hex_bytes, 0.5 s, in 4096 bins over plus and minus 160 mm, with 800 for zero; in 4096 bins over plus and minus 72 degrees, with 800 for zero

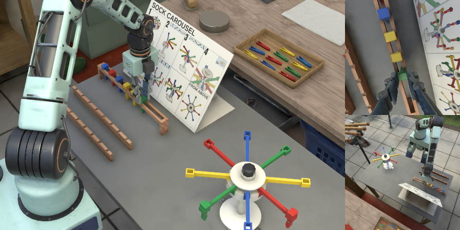R -94 1067 1149, 0 100 -1, 77 1 63, 20. Base. Camera 1152, 0 71 70, 100 0 0

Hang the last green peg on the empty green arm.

7FE7FC558800800800FFF800800800
